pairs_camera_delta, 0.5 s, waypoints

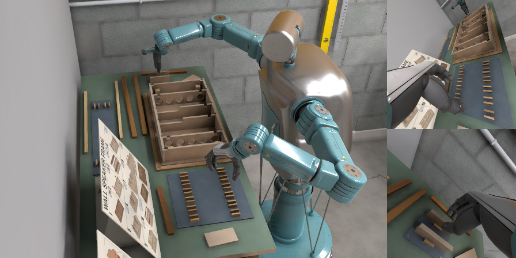R -167 -288 2228, -1 79 61, -18 -60 78, 20, tips 15 30 124, 21 64 125, 4 64 125. L 98 135 1508, -1 79 61, 78 39 -50, 66, tips 15 -7 125, 21 -87 126, 4 -87 125. Base. Camera 1197, 1 -79 -61

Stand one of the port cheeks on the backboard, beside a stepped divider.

R: position x=-1 y=+18 z=+14 rotation rx=+0.5 ry=+0.0 rz=+0.0 thumb thumb_x=+0 thumb_y=+0 thumb_z=+0 index index_x=+0 index_y=-1 index_z=+0 middle middle_x=+0 middle_y=+0 middle_z=+0 | L: position x=+0 y=+0 z=+0 grip=+1 thumb thumb_x=+0 thumb_y=+0 thumb_z=+0 index index_x=+0 index_y=+0 index_z=+0 middle middle_x=+0 middle_y=+0 middle_z=+0 | base forward=+0 left=+0 turn_left=+0.0
